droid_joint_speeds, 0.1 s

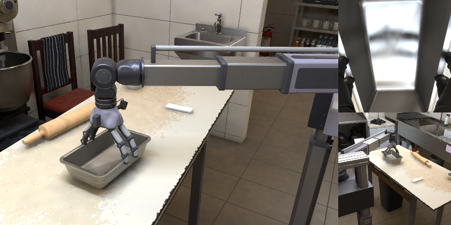R joints 55 161 189 0 -90 -145, 523 -682 843, 0 0 -100, 0 100 0, 126, tips 18 -78 143, 18 85 139, -18 77 144, -18 -79 143. Torso joints 759. Camera 1195 -129 1380, -80 -42 -43, -48 88 4

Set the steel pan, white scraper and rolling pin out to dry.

[0.00, -0.001, -0.001, 0.00, 0.00, 0.00, 0.00, 0.000, 0.000, 0.000, 0.000, 0.000, 0.000, 0.000, 0.000, 0.000, 0.000, 0.000, 0.000, 0.032]
